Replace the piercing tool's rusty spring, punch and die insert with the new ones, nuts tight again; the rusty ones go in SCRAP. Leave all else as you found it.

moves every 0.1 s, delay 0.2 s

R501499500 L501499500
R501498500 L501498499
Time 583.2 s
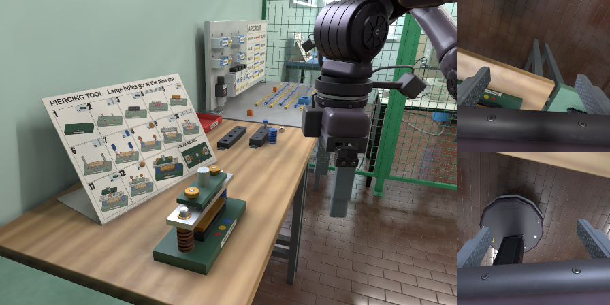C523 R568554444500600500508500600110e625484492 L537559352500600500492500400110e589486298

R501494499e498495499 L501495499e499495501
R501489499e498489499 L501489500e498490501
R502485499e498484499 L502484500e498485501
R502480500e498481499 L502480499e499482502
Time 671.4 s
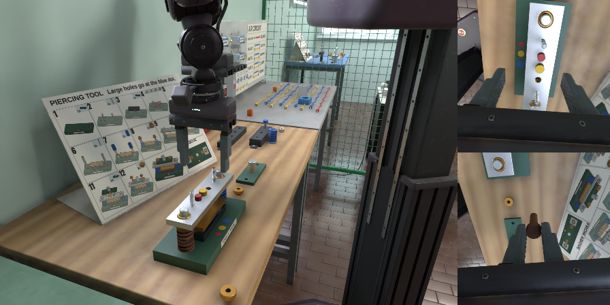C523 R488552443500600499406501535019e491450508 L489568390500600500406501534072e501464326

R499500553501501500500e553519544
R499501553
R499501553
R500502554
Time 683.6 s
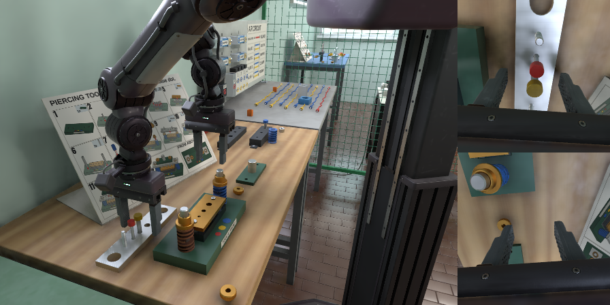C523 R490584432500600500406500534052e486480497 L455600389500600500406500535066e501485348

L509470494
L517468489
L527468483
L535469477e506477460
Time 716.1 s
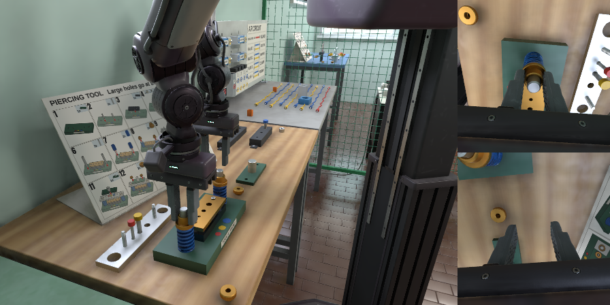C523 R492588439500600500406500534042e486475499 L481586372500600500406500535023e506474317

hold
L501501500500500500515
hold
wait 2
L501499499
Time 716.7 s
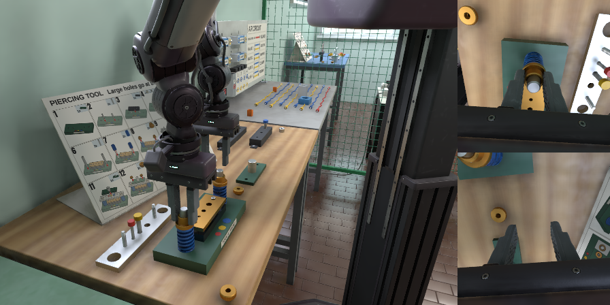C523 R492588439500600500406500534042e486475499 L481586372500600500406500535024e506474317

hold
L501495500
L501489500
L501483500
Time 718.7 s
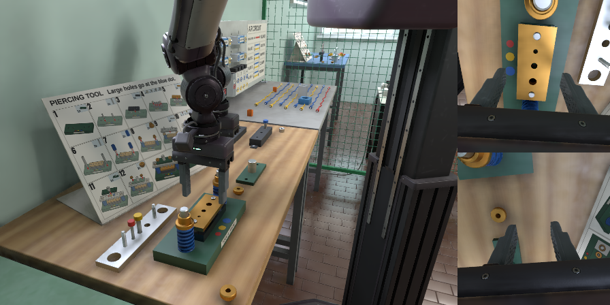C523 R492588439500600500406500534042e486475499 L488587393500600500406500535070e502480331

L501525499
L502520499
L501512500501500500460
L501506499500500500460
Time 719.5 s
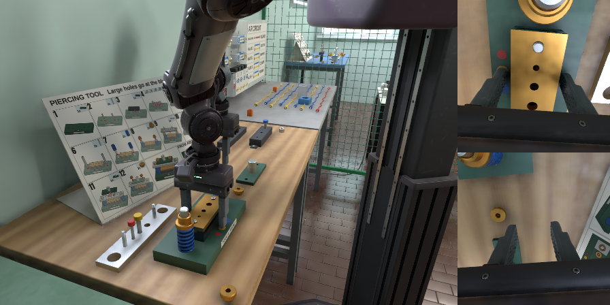C523 R492588439500600500406500534042e486475499 L489601393500600500406500535070e503487335

L501500499500500501460
L501500499500500500490
L501500499500500500490
L501500499500500500490
hold
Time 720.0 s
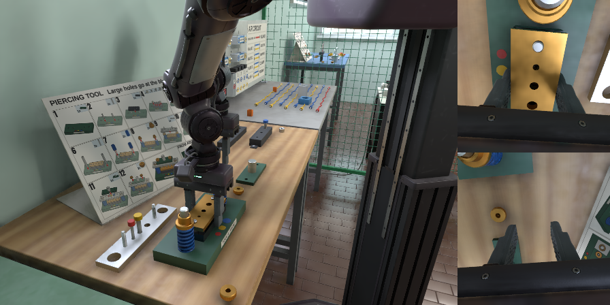C523 R492588439500600500406500534042e486475499 L489601393500600500406500535050e503487335

hold
L501493499
L501486499
R502499499 L501477500
L501471500e495482494
L501466500e495481495
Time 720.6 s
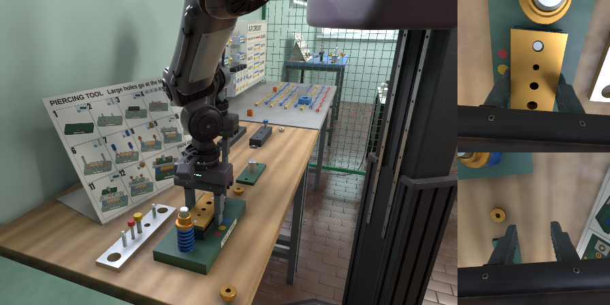C523 R492588439500600500406500534042e486475499 L489599392501600500406501535050e503486334

L501467500e497483494
L501469500e498485494
L501471498e498484494
L501473493e500485490
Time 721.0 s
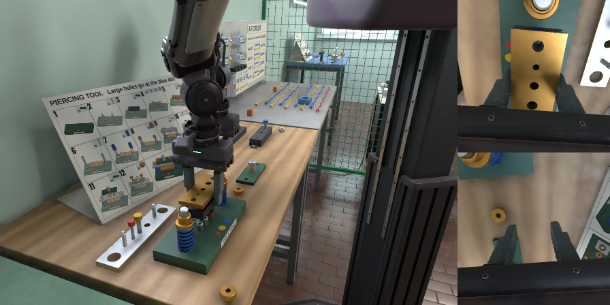C523 R492588439500600500406500534042e486475499 L489585393500600500406501535050e501477330

R501497498 L503476484e503485483
R501486491 L505484469e509486471
R501475481 L506491456e516489461
R499473466 L507498449e520491460
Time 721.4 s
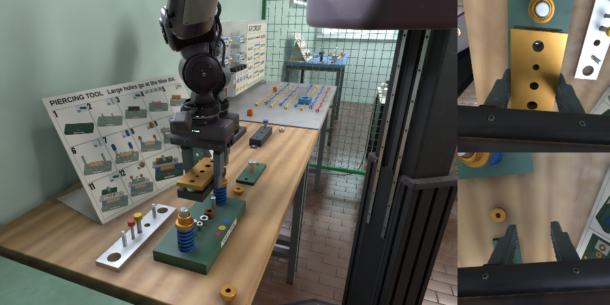C523 R492588439500600500406500534042e486475499 L489576389500600500406501535050e502472325

R499477454 L507503449e522493463
R499485449 L506505450e524493465
R499493448 L506508452e525494468
R499504449 L506512454e525497472
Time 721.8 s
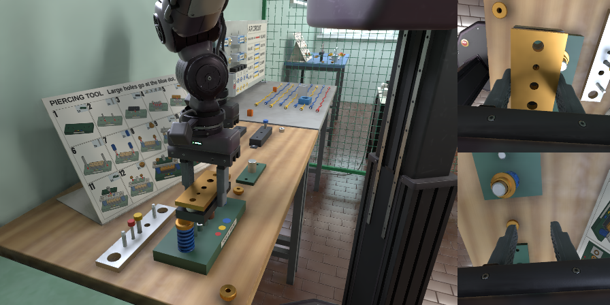C523 R491577422500600500406500534042e478472483 L492576366500600500406500535050e514468304

R500514453 L506516457e523500477
R500522467 L505518468
R500525483 L503517481
R500517496 L502508493
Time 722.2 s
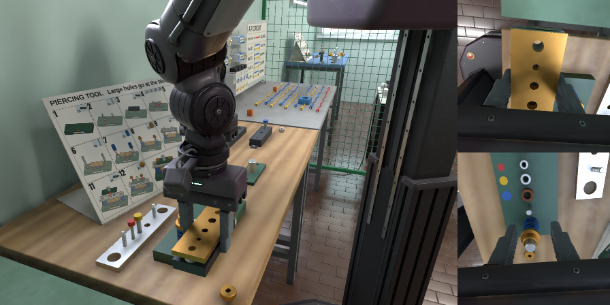C523 R491579402500600501406500534042e476476466 L493583348501600500406500535050e522468295

hold
hold
L501496501
hold
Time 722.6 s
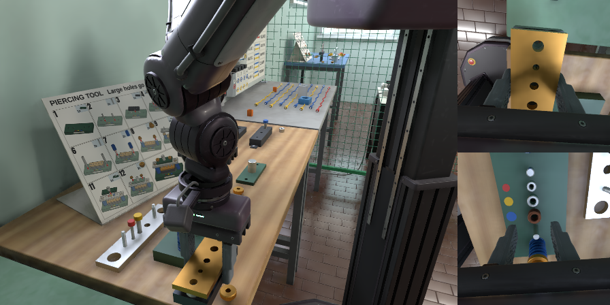C523 R490586397500600500406500534042e477481461 L494589342501600500406501535050e524470294

hold
R501511501
R502522501
R502527501
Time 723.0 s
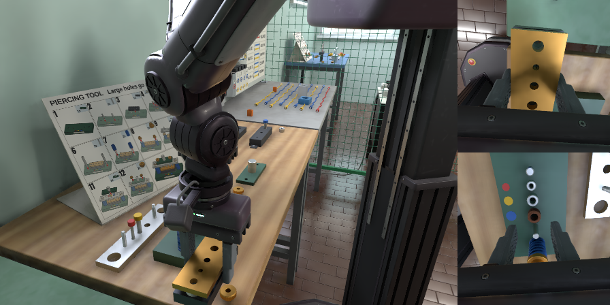C523 R491586397500600500406500534042e477481460 L494589342501600500406500535050e524470294

R501526501
R501519502e503509494
R501512502499500500460e501504496
R501505500499500500460
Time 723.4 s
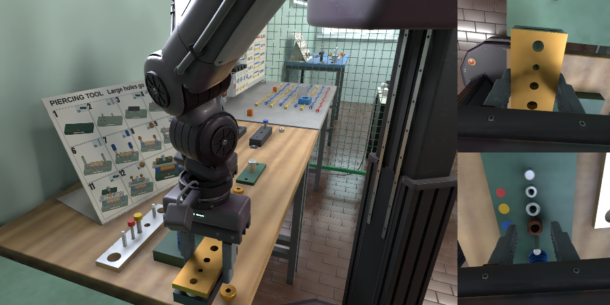C523 R491597397500600500406500534042e479487458 L494589342501600500406501535050e524470294

R502501501500500500460
hold
R501499502500500500460
hold
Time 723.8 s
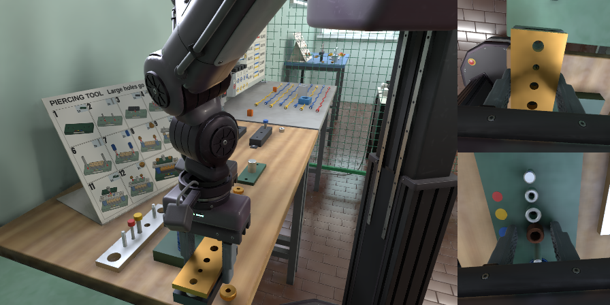C523 R491601397500600500406500534032e480488457 L494589342501600500406500535050e524471294

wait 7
R501499502
hold
hold
R501500502
hold
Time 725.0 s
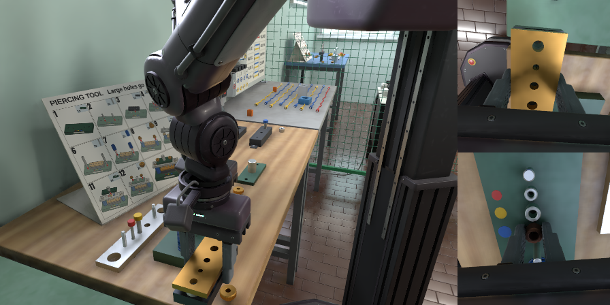C523 R491601397500600500406500534021e480488457 L494589342501600500406500535050e524471294

R501498502
R501493501
R501486501
R501479501
R501473501
R501469502
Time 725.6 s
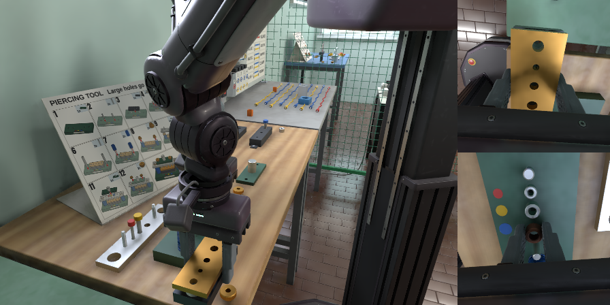C523 R491597398500600500406500534021e479486459 L494589342501600500406501535050e524471294

R502466504
R507465514e495480515
R512467526e496478525
R516475538e499482535
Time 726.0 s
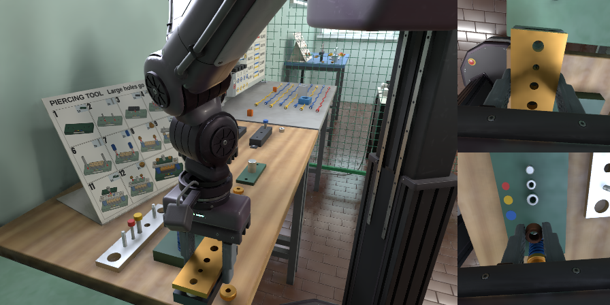C523 R491585398500600500406500534021e477481462 L494589342501600500406500535050e524471294

R518483546
R518489550
R517493551500501500500
R516497551
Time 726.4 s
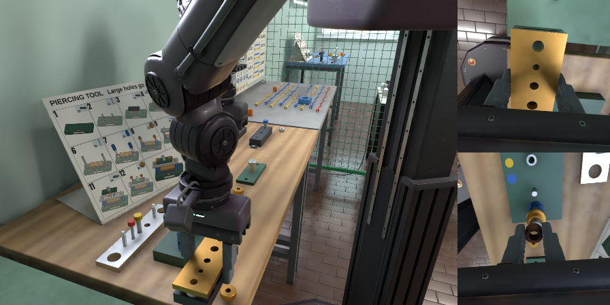C523 R497573413500600500406500534021e477473477 L494589342501600500406501535050e524471294

R514499551e524491551
R511500553e532489553
R510501553e542492555
R509502552e554497556
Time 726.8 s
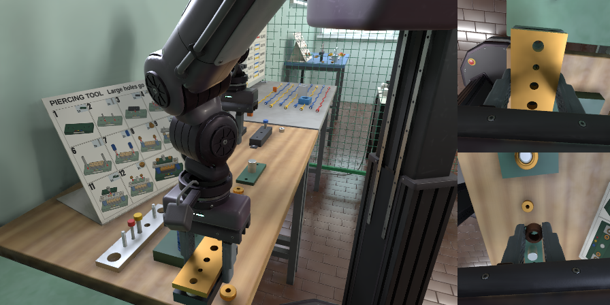C523 R503571435500600500406500535021e485470500 L494589342501600500406501535050e524470294

R506503552e564498552 L501495501500500501500
R503505554e568494543
R501505553
R499505552
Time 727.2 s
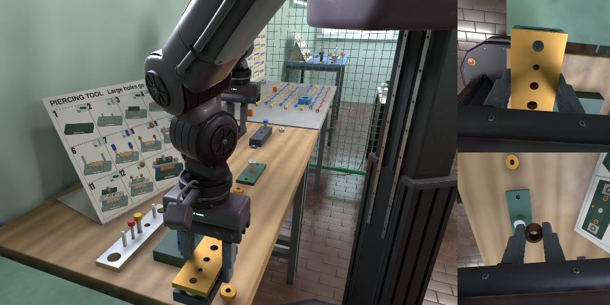C523 R506572459500600500406500535021e509467525 L494588342500600500406500535050e524470294

R497506552501501500500
R494507552
R492508552
R489508551500500501500
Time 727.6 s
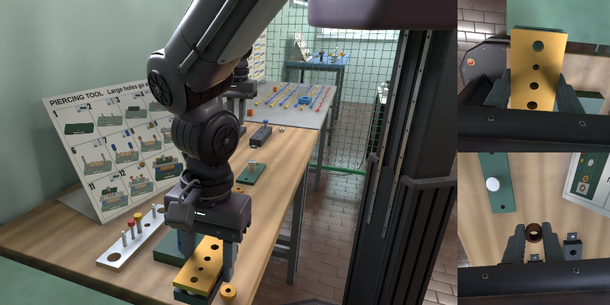C523 R506575482500600500407500536021e536462536 L494588342500600500406500535050e524470294

R488508550
R486508549e505500501
R483508548e498502501
R481509547e490503499
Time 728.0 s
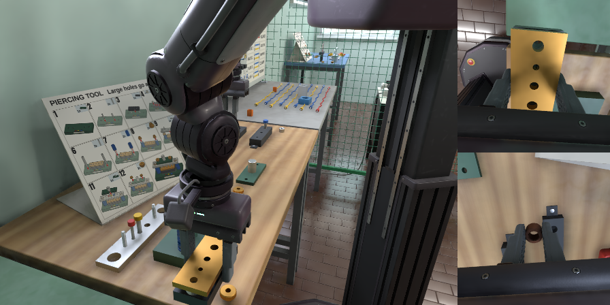C523 R501579505500600500407500536021e547459537 L494588342500600500406500535050e524470294

R480509546e483504499
R479509545e478506498
R476509544
R475510543
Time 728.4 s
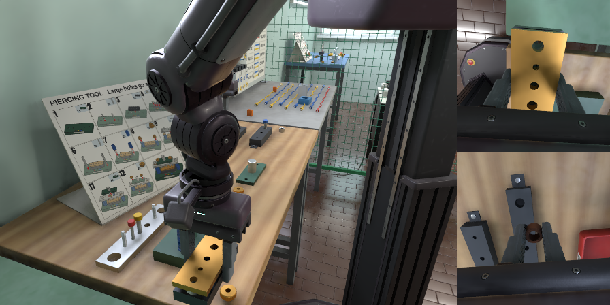C523 R491584529500600500407500536021e542461537 L494588342500600500406500535050e524471294

R474511543501501500500 L501497499
R473511542
R472512539
R476512532
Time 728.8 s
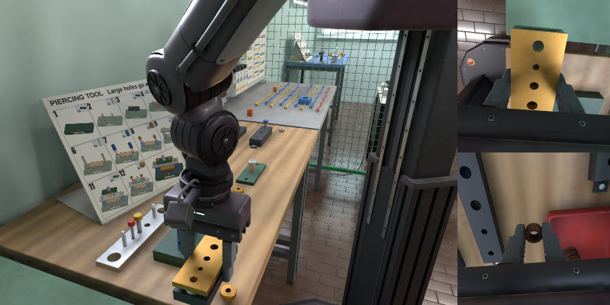C523 R480589546500600500407501537021e531464535 L494588342500600500406500535050e524471294

R483510523
R492505512
hold
hold
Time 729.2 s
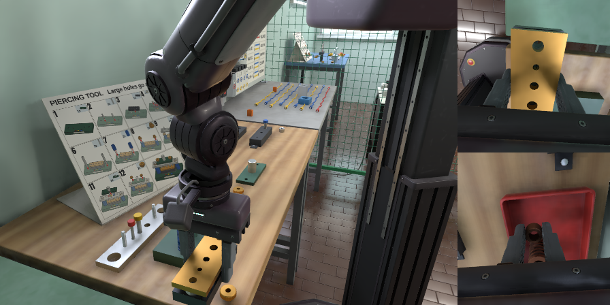C523 R469595560501600500407501537021e515472528 L494589342500600500406500535050e524471294

R502498500
hold
R501501499
R501509498
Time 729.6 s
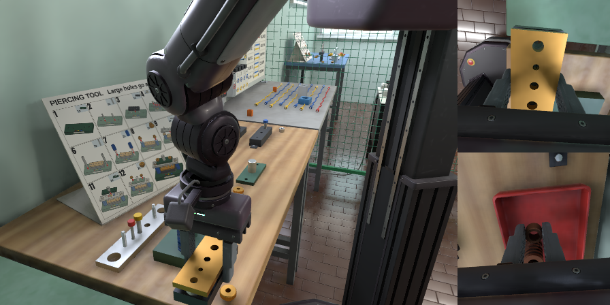C523 R469595562500600500407500537021e515473527 L494589342500600500406500535050e524471294

R501517498
R501520498
R502518498
R502512499
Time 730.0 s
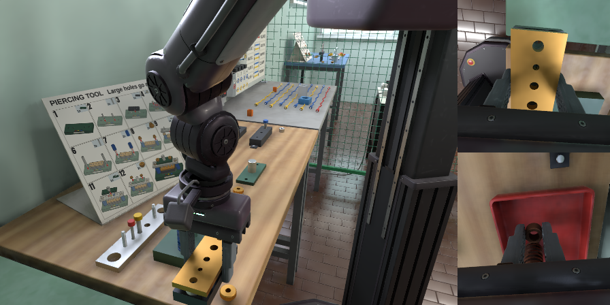C523 R468599561500600500407500537021e513476525 L494589342500600500406500535050e524471294

R501507499
hold
hold
hold
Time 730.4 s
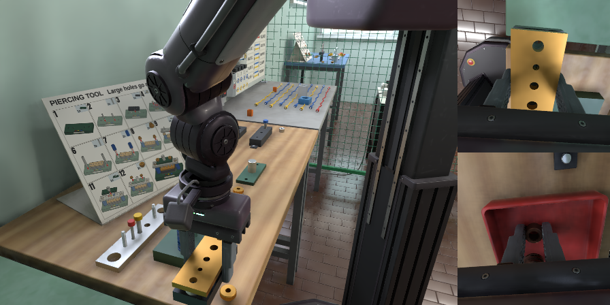C523 R468606561500600500407500537021e510482522 L494589342500600500406500535050e524471294

R501500499499500500515
hold
hold
hold
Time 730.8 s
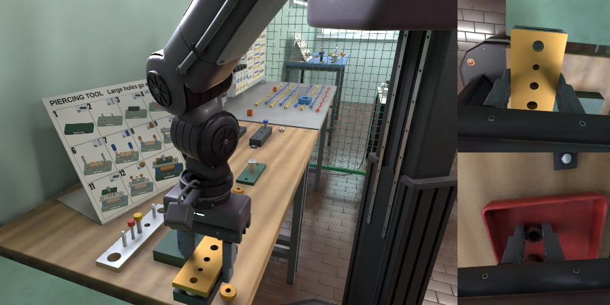C523 R468606561500600500407500537021e510482522 L494589342500600500406500535050e524471294

hold
hold
R502497500
R502491500
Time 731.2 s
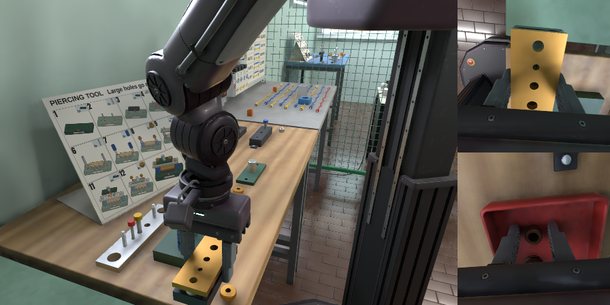C523 R468606561500600499407501537036e510483522 L494589342500600500406500535050e524471294

R502485499500500500506
R505478499
R511473499
R526474498500502501500
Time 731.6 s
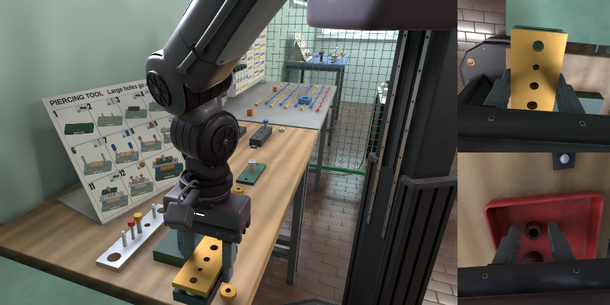C523 R468603561500600499407501537036e511480524 L494589342500600500406500535050e524471294

R541478497500504500500
R549483497500504500500
R550488496500504500500
R551491496500504500500
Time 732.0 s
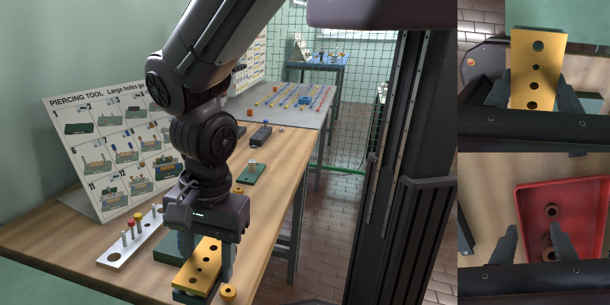C523 R479593560500600500408500540042e525468532 L494589342500600500406500535050e524471294

R551494496499504500500
R552496497499504500500e536487504
R552496497500504500500
R552498496500504500500
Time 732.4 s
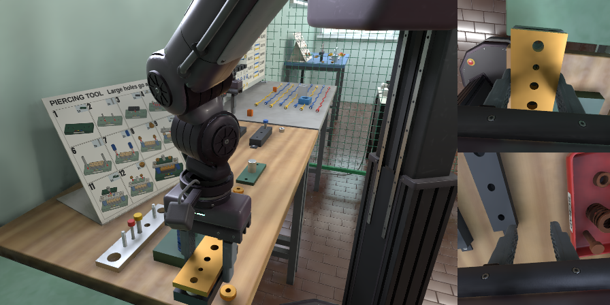C523 R504588559500600500411500546042e547458537 L494589342500600500406500535050e524470294

R553499497500504500500
R551500496500504500500
R551501496500504500500
R552503497500504500500e522493495
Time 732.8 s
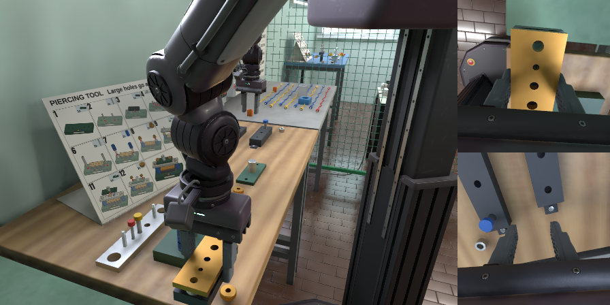C523 R524588558500600500414500551042e557453536 L494589342500600500406500535050e524470294

R550505497500504500500e521497495
R541508497499503500500
R530509498499502500500
R515506499
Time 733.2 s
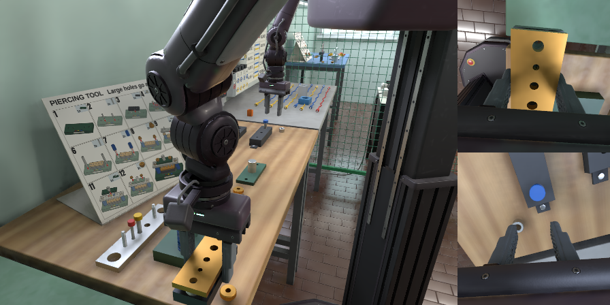C523 R546590556500600500417500556042e566450534 L494589342500600500406500535050e524471294

R505501499
hold
hold
hold
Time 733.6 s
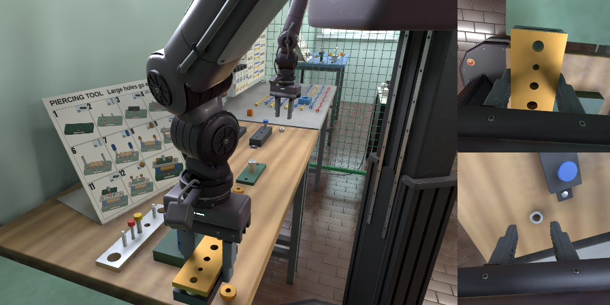C523 R554592556500600499418501558042e568451534 L494589342500600500406500535050e524471294

hold
R502500499
R502500498
hold
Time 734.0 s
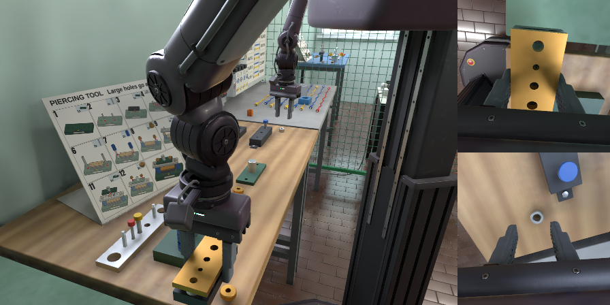C523 R554592556500600499418501558042e568451534 L494589342500600500406500535050e524471294

hold
hold
R499502507502500501500e465498507
R499510505501500501500e438503510
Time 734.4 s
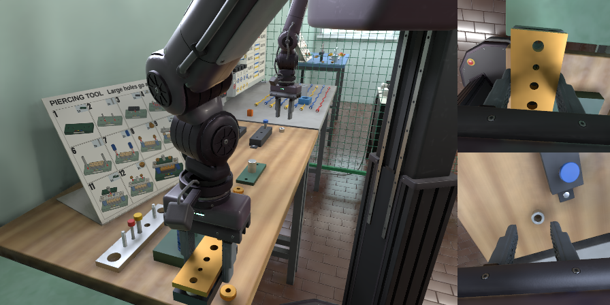C523 R554592555500600499418501558042e568451534 L494589342500600500406500535050e524471294

R501516497e448514506
R500516499e465519502
R501519502e464525499
R502523500
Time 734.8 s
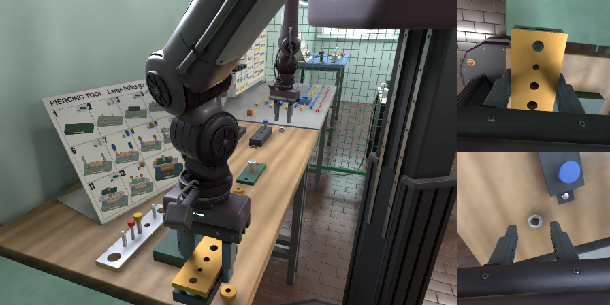C523 R553598557500600500418500558042e546456537 L494589342500600500406500535050e524471294

R503519499
R501512500500501500460
R501505500500500500460
R502501499500500500460
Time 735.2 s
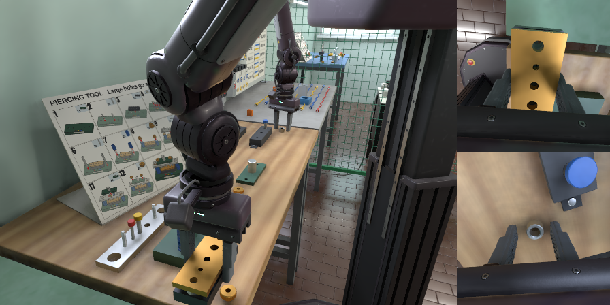C523 R554606557500600500418500558042e535466535 L494589342500600500406500535050e524470294

hold
R501500500500500500472
hold
hold
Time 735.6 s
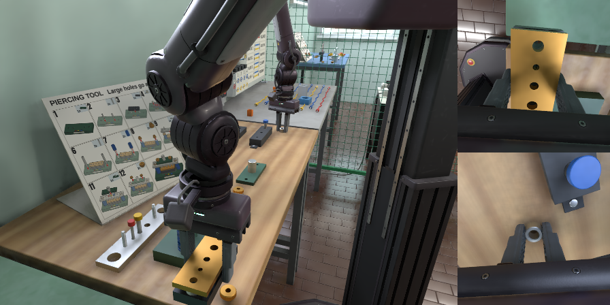C523 R554607557500600500419500558021e534468535 L494589342500600500406500535050e524470294

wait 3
R500487495
R497475489e521464505 Le500499499
R493470476500499500500e520459502
R488470465500497500500e516461499
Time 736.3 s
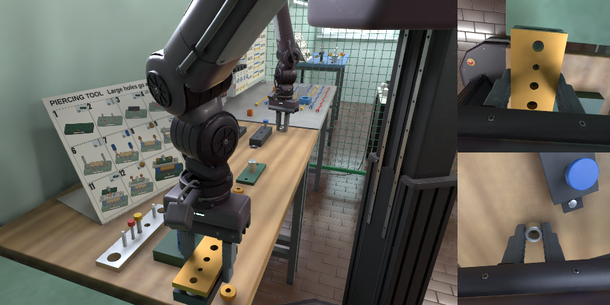C523 R553605556500600500418500558020e536464536 L494589342500600500406500535050e524471294

R482474457e513467497
R482478454500498500500
R483481453500498500500
R483482454499498500500
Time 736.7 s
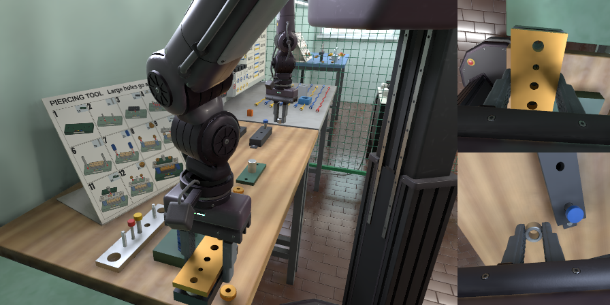C523 R548592542500600500417500556020e544447536 L494589342500600500406500535050e524471294

R483484453499498500500
R483485452500498500500
R482486451500497500500
R482487452
